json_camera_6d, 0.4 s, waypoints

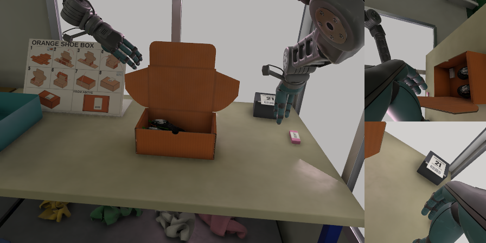R 307 -16 913, -5 93 36, 26 -33 91, 46, tips 15 17 125, 21 77 126, 4 77 125, -13 78 122. L -176 -193 940, 52 54 66, -60 -32 73, 65, tips 15 -7 124, 21 -87 125, 4 -87 125, -13 -87 121. Base. Camera 495, 4 -90 -43
{"right": {"position": [0.307, -0.016, 0.913], "rotation": [-0.965, -0.141, 0.220, 0.255, -0.332, 0.908], "gripper": 0.046, "thumb": [0.015, 0.017, 0.125], "index": [0.021, 0.077, 0.126], "middle": [0.004, 0.077, 0.125], "ring": [-0.013, 0.078, 0.122]}, "left": {"position": [-0.176, -0.193, 0.940], "rotation": [-0.608, 0.777, -0.165, -0.604, -0.317, 0.731], "gripper": 0.065, "thumb": [0.015, -0.007, 0.124], "index": [0.021, -0.087, 0.125], "middle": [0.004, -0.087, 0.125], "ring": [-0.013, -0.087, 0.121]}, "base": [0.000, 0.000, 0.000]}

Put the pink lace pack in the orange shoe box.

{"right": {"position": [0.356, -0.007, 0.948], "rotation": [-0.597, -0.350, 0.722, 0.800, -0.194, 0.567], "gripper": 0.046, "thumb": [0.015, 0.016, 0.125], "index": [0.021, 0.076, 0.126], "middle": [0.004, 0.077, 0.125], "ring": [-0.013, 0.078, 0.122]}, "left": {"position": [-0.176, -0.193, 0.940], "rotation": [-0.608, 0.777, -0.165, -0.604, -0.318, 0.731], "gripper": 0.065, "thumb": [0.015, -0.007, 0.124], "index": [0.021, -0.086, 0.125], "middle": [0.004, -0.086, 0.125], "ring": [-0.012, -0.087, 0.121]}, "base": [0.000, 0.000, 0.000]}
